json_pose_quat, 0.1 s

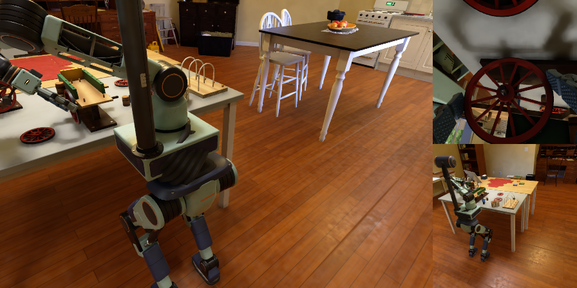R 332 225 898, -25 -67 -70, 94 0 -34, 128. Base. Camera -664 394 1320, 63 -56 -54, -65 -76 3
{"arm": {"position": [0.332, 0.225, 0.898], "rotation": [0.135, 0.606, 0.694, -0.365], "gripper": 0.128}, "base": [0.000, 0.000, 0.000]}

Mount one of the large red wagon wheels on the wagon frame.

{"arm": {"gripper": 0.138}}
